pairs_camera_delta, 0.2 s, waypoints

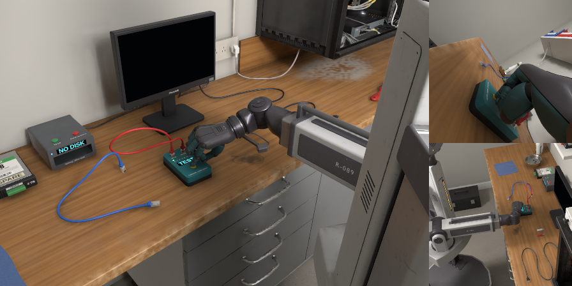R -58 54 1019, -59 69 42, -68 -13 -73, 0, tips 22 45 80, 18 50 119, 6 37 88, -9 31 78, -19 32 71. Camera 636, 0 -84 -54

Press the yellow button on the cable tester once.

position x=+0 y=+3 z=+1 rotation rx=+0.1 ry=+0.1 rz=-0.1 thumb thumb_x=+0 thumb_y=+1 thumb_z=+1 index index_x=+0 index_y=+0 index_z=+0 middle middle_x=+0 middle_y=+0 middle_z=+0 ring ring_x=+0 ring_y=+0 ring_z=+0 little little_x=+0 little_y=+0 little_z=+0
